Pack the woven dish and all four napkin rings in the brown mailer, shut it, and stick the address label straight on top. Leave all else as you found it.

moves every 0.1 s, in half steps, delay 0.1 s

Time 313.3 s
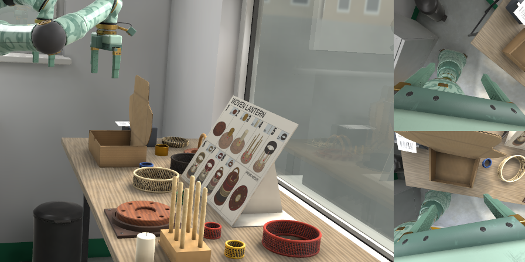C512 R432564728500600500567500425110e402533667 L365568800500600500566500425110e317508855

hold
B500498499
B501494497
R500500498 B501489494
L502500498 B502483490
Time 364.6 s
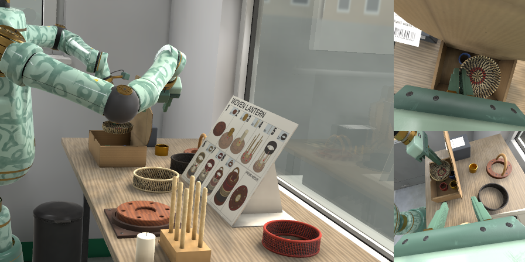C512 R474584703479574564595500531055e460564604 L441610753532594511533500405004e378543802

L501518502
hold
L500500500
hold
L500502500
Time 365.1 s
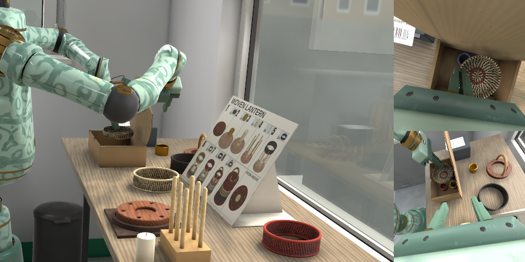C512 R474584703479574564595500531055e460564604 L442613753532594511532500405004e378545801

L504518501500502500500e504500499
L508534502e510512494
L508536502500502500500e507516496
L506530502
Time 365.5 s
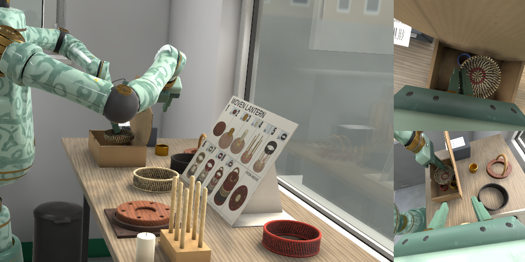C512 R474584703479574564595500531055e460564604 L443618753532594511532500405004e380547801

L504526501
L502524501
L502514501
hold
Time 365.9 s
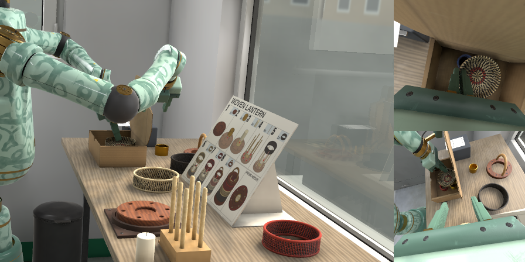C512 R474584703479574564595500531055e460564604 L444623754532594511531500405004e381549800

hold
L498500499500500500514
hold
hold
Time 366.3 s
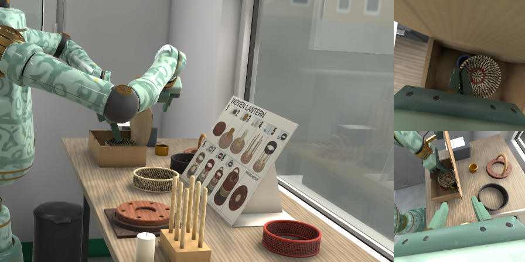C512 R474584703479574564595500531055e460564604 L444623754532594510531500405018e380549800

hold
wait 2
L496472499501506498500
L492444498501514498500
L492426500501532498500
